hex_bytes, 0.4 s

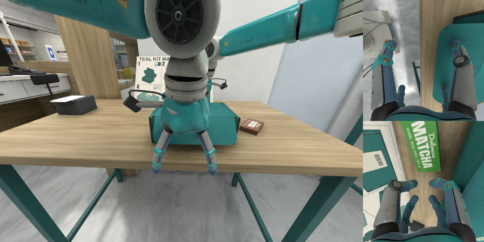R 54 144 512, -23 91 34, -71 8 -70, 37, tips 0 -25 123, 24 0 123, 0 25 123, -25 0 123. L 7 158 218, 0 96 27, -69 -19 70, 126, tips 0 73 123, 73 0 123, 0 -73 123, -72 0 123. Base. Head -4 24. Camera 212, 0 41 91, 100 0 0

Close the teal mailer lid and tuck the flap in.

800800800800800800B658008008008008008008008008008008008006C893A68C75575E80E000800812801800800800800800800800800800800800800800800
